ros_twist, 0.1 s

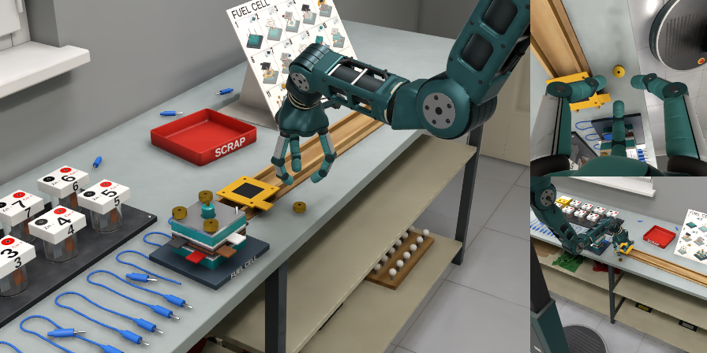R 516 -95 85, 0 0 -100, -74 67 0, 40, tips 0 -29 152, 25 14 152, -24 14 152. Base. Camera -171 933 744, 53 -70 -48, -80 -60 0

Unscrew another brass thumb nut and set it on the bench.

twist: {linear: {x: -0.003, y: 0.058, z: 0.181}, angular: {x: 0.02, y: 0.03, z: 0.17}}
gripper: {position: 0.041}
thumb: {thumb_x: 0.000, thumb_y: 0.000, thumb_z: 0.000}
index: {index_x: 0.000, index_y: 0.000, index_z: 0.000}
middle: {middle_x: 0.000, middle_y: 0.000, middle_z: 0.000}
cmd_vel: {linear: {x: 0.000, y: 0.000}, angular: {z: 0.00}}
